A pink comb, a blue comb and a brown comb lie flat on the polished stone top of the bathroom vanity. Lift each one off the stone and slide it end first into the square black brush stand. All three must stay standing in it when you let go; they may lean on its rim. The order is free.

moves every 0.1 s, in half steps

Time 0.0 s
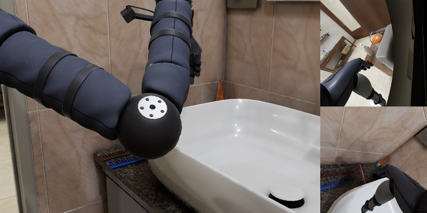C516 R508547469500600500521500598096t515488623i521606624m504606625r487607622l472604602e495541379 L424520542500600500478500402096t515512623i521394624m504394625r487393622l472396602e338484505

hold
Rm500498500
Ri498500500m500481499r500489501l500498501
Ri496500500m500456485r500458494l502476507
Ri495500500m502445462r502437467l506446496
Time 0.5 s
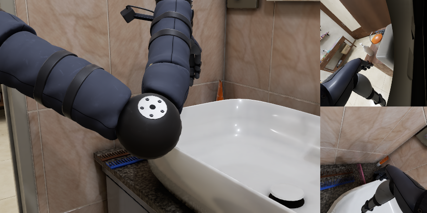C516 R508547469500600500521500598086t515488623i518605624m504572617r487576620l473588608e495541379 L424520542500600500478500402096t515512623i521394624m504394625r487393622l472396602e338484505

Rm502460457r503450448l507439468
Ri498500500m502483469l505462455
Rl501489465
Rm500499494l500500486
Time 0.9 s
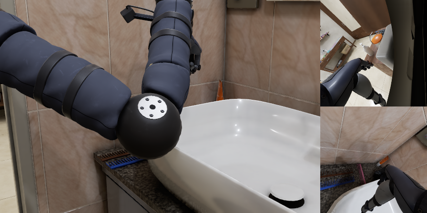C516 R508547469500600500521500598072t515488623i515605624m506544578r490539571l478538564e495541379 L424520542500600500478500402096t515512623i521394624m504394625r487393622l472396602e338484505

Rt500501500i500499500m500500496r500501495l500501494
R487506503500494497500t500509501i500491501
R468516511502486493500t500513501i500488501
R447530521504476489500t500514499i500485495
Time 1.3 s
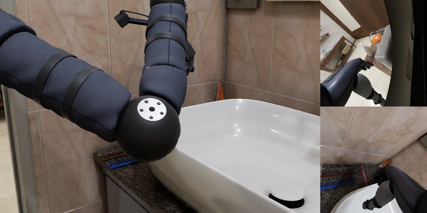C516 R504550470503600501514498599056t515498624i516594625m506544575r490540566l478539560e494542378 L424521542500600500478500402096t515512623i521394624m504394625r487393622l472396602e339484505

R429540528506468485500t500512494i500486489
R415550532505462481500t500513486i500486483
R409562532506456479500t501511484i500496492
R415572516509454480500t500504491i500497494
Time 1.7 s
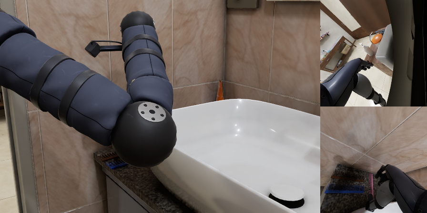C516 R486562477517598508484495599032t516515610i516580610m506544575r490540566l478539560e493544378 L424521542500600500478500402096t515512623i521394624m504394625r487393622l472396602e339484505

R428578495512452483500i500500499e465532461
R443584475512454480500t499504500i500495498m500500498r500500499l500501499
R454588460512460474500t500501499i500501500m500500499
R465580461513470468500t500505499i500496499m500500499r500500499
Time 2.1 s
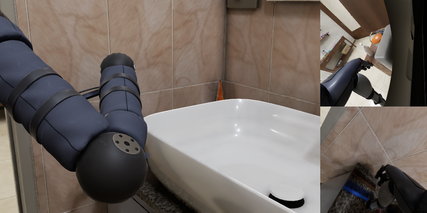C516 R475580472529593523453493588029t515516608i516577609m506544573r490540566l478539559e483552366 L424521542500600500478500402096t515512623i521394624m504394625r487393622l472396602e339484505

R474566469510480465500t501510496i501491496m500500497r500500497l501500497
R483548480509490467500t501512497i502489496
R488532489507496474500t500496499i499504500m500500502r500500501l500500501
R492518494504498483500t500492501l500500502
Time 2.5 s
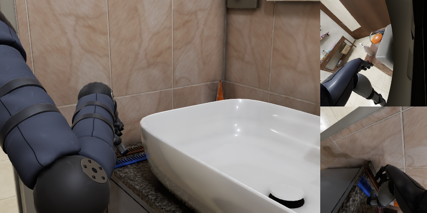C516 R472589469547583531446499584021t516522606i517572606m506544573r490540564l479539558e471556357 L424521542500600500478500402096t515512623i521394624m504394625r487393622l472396602e339484505

Ri499508502
Rl500500501
hold
hold
R502510499
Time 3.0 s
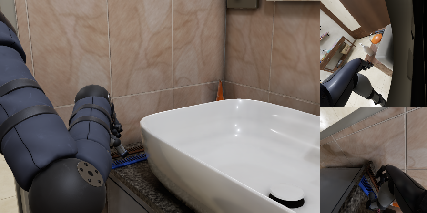C516 R472589469548582531445500584029t516517607i516577607m506544574r490540566l478539559e470557356 L424521542500600500478500402096t515512623i521394624m504394625r487393622l472396602e339484505

R502526499
R502532499
R502532499
R502526499
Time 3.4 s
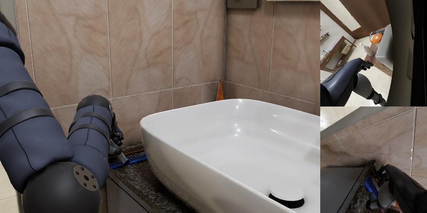C516 R472595469548582531446500584029t516517607i516577607m506544574r490540566l478539559e468558355 L424521542500600500478500402096t515512623i521394624m504394625r487393622l472396602e339484505

R502524499
R500516500
hold
hold
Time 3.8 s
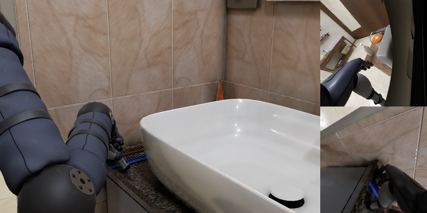C516 R472598468548582532446500584029t515517607i516577607m506544574r490540566l478539559e467558355 L424520542500600500478500402096t515512623i521394624m504394625r487393622l472396602e339484505

Rt501500500i500500501
R500506500t502505500i501495501
R500504500
hold
Rt501503500i501495500
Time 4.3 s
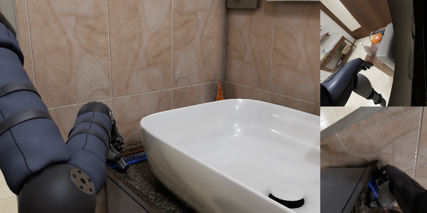C516 R472598469548582532445499584023t516521606i516574608m506544574r490540566l478539559e467558355 L423521542500600500478500402096t515512623i521394624m504394625r487393622l472396602e339484505

Ri501495500
Ri500495500
Rt500501500i500495500
Rt500503500i500499500 L500500500
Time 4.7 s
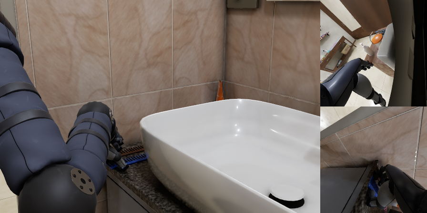C516 R472598469548582532445499584019t517523606i517570608m506544574r490540566l478539559e467558355 L423520542500600500478500402096t515512623i521394624m504394625r487393622l472396602e339484505

Rt500501499i500498499m500500499
Rt501502499i501496499m500500497r500500497l501500498
R502504499
R502498499t501503499m500500497r500500497l501500497
R500494497m500500497r500500497
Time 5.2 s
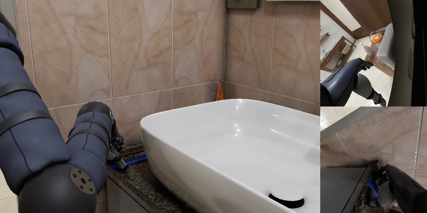C516 R472598469548582532446500584019t517523606i517570607m506544571r490540563l479539557e467558355 L423521542500600500478500402096t515512623i521394624m504394625r487393622l472396602e338484505

R493494495t500503499m500500497r500500497l500500498
R484496490t499501500i500497499m500500497l500500498
R477498485500502500500r500501498l500501498
R475500482l500501499
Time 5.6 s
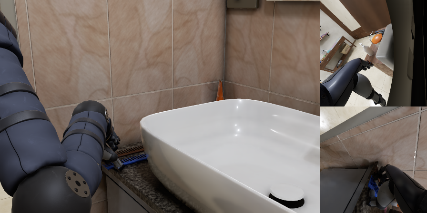C516 R470597466548582531446500584018t517524606i517570608m506544568r490540560l479540554e465558353 L424521542500600500478500402096t515512623i521394624m504394625r487393622l472396602e338484505

R477500485r499501500
R481500487t500502499
R489500493
R496500498
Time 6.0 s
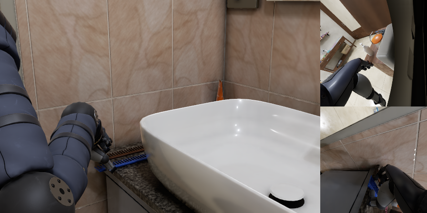C516 R466597464548582531446500584018t517524606i517569608m506544567r490541560l478540554e461559351 L423520542500600500478500402096t515512623i521394624m504394625r487393622l472396602e338484505

hold
hold
Rt500501500i500498500
R501500502t499500500i500499500
R501502502t500498500i500502500
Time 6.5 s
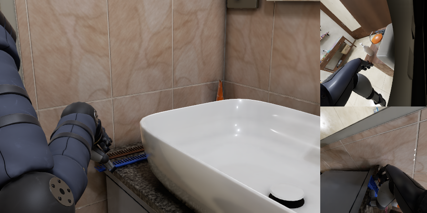C516 R466597464548582531446500584018t516524607i517569608m506544567r490541560l478540554e461559351 L423520542500600500478500402096t515512623i521394624m504394625r487393622l472396602e338484505

R501504502t500497500i500503500
R500508500t500495500i500506500m500500501r500500501l500500501
R499510498t499495500i499506500m500500504r500500502l500499502
Rm500500505l500499504
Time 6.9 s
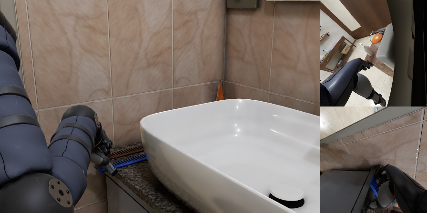C516 R466599464548582531446500584027t516518607i516576608m506544570r490541561l478540556e461559351 L424521542500600500478500402096t515512623i521394624m504394625r487393622l472396602e338484505

R499502498t500498500m500500504r500500502l501499503
Rm500500503r500500502l501499502
Rr500500502l501500502
Rt501504500i501496500r500499503
R500502500t501505500i501495500
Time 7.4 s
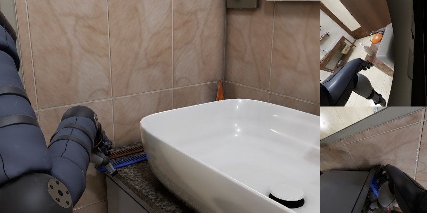C516 R466599464548582531446500584028t516518607i516576608m506544574r490541564l479539559e460559351 L424521542500600500478500402096t515512623i521394624m504394625r487393622l472396602e338484505

Ri501495500
Rt500503500i500495500
Ri500495500
Rt500498500i500499500
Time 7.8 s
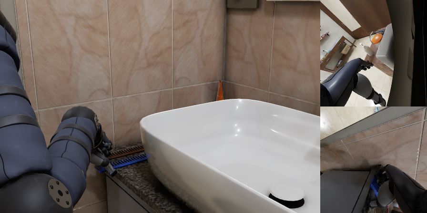C516 R466599464548582531446500584021t516522607i517570608m506544574r490540566l479539560e460559351 L424521542500600500478500402096t515512623i521394624m504394625r487393622l472396602e338484505

Rt500501499i501497498m500500499r500500499l500500499
Rt500506498i501494497m500500497r500500497l500500497
Rt500509498i501492497
Rm500500497r500500497l501500497
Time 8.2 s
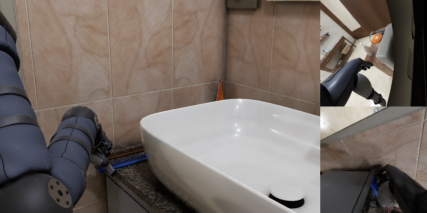C516 R466599464548582531446500584019t516522606i517569607m506544571r490540563l479539557e460559351 L424521542500600500478500402096t515512623i521394624m504394625r487393622l472396602e338484505

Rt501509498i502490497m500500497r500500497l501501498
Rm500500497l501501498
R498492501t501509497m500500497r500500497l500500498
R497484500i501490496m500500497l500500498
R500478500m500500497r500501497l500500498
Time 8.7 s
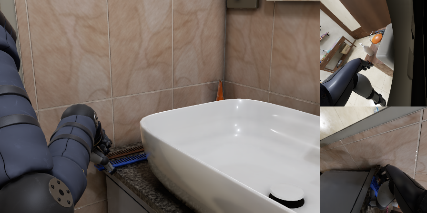C516 R465597464548582531446500584018t517523606i517569608m506544567r490540559l479540554e461559351 L424521542500600500478500402096t515512623i521394624m504394625r487393622l472396602e338484505

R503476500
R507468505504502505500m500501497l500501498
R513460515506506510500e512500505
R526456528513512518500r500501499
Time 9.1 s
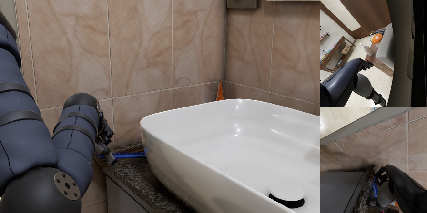C516 R467590465546583532448496585018t517524606i517569608m506545563r490541557l478541552e463558352 L424520542500600500478500402096t515512623i521394624m504394625r487393622l472396602e338484505

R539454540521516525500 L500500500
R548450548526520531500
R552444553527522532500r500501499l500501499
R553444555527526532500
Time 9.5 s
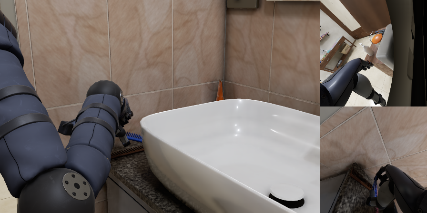C516 R476580476533585541464471589019t517524606i517569608m506545563r490542556l478541551e467561358 L424521542500600500478500402096t515512623i521394624m504394625r487393622l472396602e338484505

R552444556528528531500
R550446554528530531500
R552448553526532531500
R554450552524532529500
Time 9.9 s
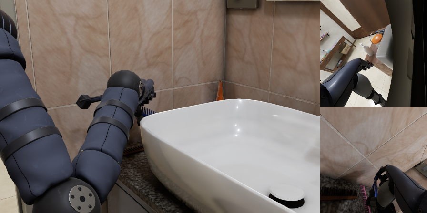C516 R488568488523582552494448585019t517524606i517569608m506545563r490542556l478542551e466571370 L424520542500600500478500402096t515512623i521394624m504394625r487393622l472396602e338484505

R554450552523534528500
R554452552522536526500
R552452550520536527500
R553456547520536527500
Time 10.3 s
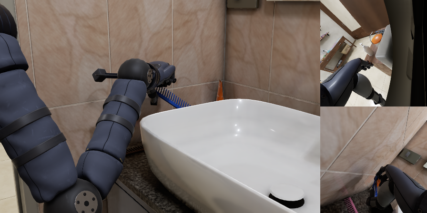C516 R499557499520577560527437573019t517524606i517569608m506545563r490542556l478542551e462580391 L424520542500600500478500402096t515512623i521394624m504394625r487393622l472396602e338484505

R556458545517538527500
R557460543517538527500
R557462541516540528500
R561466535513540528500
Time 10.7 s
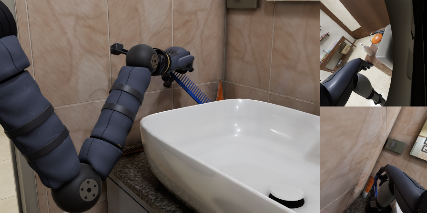C516 R512548509522574564559438552019t517524606i517569608m506545563r490542556l478542551e458583415 L424520542500600500478500402096t515512623i521394624m504394625r487393622l472396602e338484505

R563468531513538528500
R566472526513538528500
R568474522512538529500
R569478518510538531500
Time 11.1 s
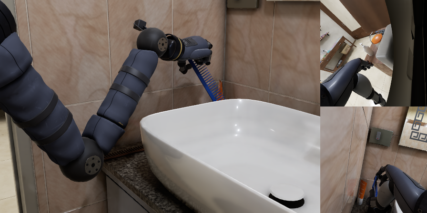C516 R527542515523572565583450526019t517524606i517569608m506545563r490542556l478542551e457578437 L424520542500600500478500402096t515512623i521394624m504394625r487393622l472396602e338484505

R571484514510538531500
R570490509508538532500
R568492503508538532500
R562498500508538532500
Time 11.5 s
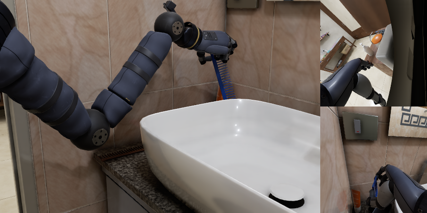C516 R542539517523573564596472498019t517524606i517569608m506545563r490542556l478542551e459567453 L424521542500600500478500402096t515512623i521394624m504394625r487393622l472396602e338484505

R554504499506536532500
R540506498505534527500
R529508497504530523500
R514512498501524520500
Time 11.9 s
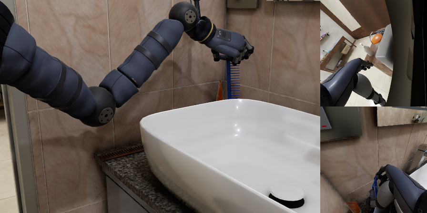C516 R551541517523575562596494472019t517524606i517569608m506545563r490542556l478542551e461556462 L424521542500600500478500402096t515512623i521394624m504394625r487393622l472396602e338484505

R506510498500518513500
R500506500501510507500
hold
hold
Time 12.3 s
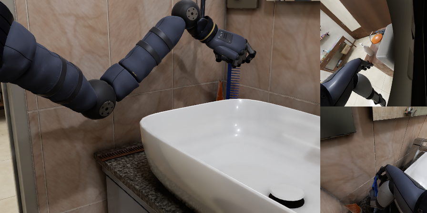C516 R552542517523577560593500464019t517524606i517569608m506545563r490542556l478542551e461554464 L424521542500600500478500402096t515512623i521394624m504394625r487393622l472396602e338484505

hold
R499518498491500502500
R499538498481498505500
R500552500477498506500
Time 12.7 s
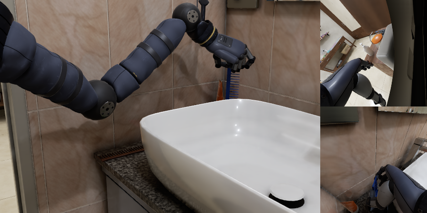C516 R551548516520582553594500465019t517524606i517569608m506545563r490542556l478542551e461554464 L424520542500600500478500402096t515512623i521394624m504394625r487393622l472396602e338484505

R500556500475500508500
R499558498474500509500
R499554498475500508500
R499544498481500505500
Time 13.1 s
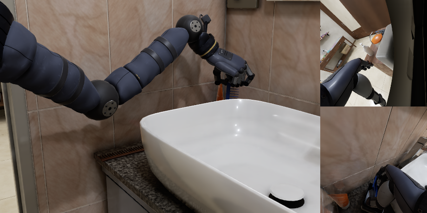C516 R551560516515592537594499465019t517524606i517569608m506545563r490542556l478542551e463554463 L424521542500600500478500402096t515512623i521394624m504394625r487393622l472396602e338484505

R499532498485500504500
R500518500491500502500
hold
hold
hold
